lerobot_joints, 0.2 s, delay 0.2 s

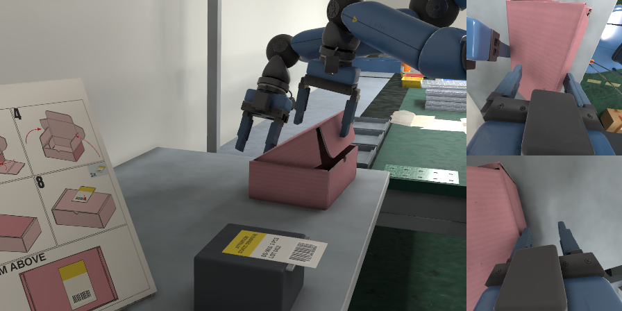R joints -13 33 45 24 -69 -84, 624 -2 68, 10 42 -90, 99 -3 10, 55. L joints -31 11 96 -5 -99 -60, 477 1 137, 17 0 -99, -99 0 -17, 86. Torso joints 806. Base. Camera 158 1086 358, 41 -87 -25, -90 -43 2
{"right_j1.pos": -12.9, "right_j2.pos": 33.5, "right_j3.pos": 45.3, "right_j4.pos": 24.5, "right_j5.pos": -68.5, "right_j6.pos": -83.5, "right_grip.pos": 59, "left_j1.pos": -30.8, "left_j2.pos": 11.0, "left_j3.pos": 95.8, "left_j4.pos": -5.1, "left_j5.pos": -98.7, "left_j6.pos": -60.1, "left_grip.pos": 92, "t1.pos": 805.6, "forward.pos": 0.0, "left.pos": 0.0, "turn_left.pos": 0.0}

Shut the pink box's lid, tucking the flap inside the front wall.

{"right_j1.pos": -12.9, "right_j2.pos": 33.4, "right_j3.pos": 45.3, "right_j4.pos": 24.5, "right_j5.pos": -68.5, "right_j6.pos": -83.4, "right_grip.pos": 59, "left_j1.pos": -31.0, "left_j2.pos": 9.9, "left_j3.pos": 93.2, "left_j4.pos": -6.2, "left_j5.pos": -92.7, "left_j6.pos": -59.6, "left_grip.pos": 95, "t1.pos": 805.4, "forward.pos": 0.1, "left.pos": 0.0, "turn_left.pos": 0.0}
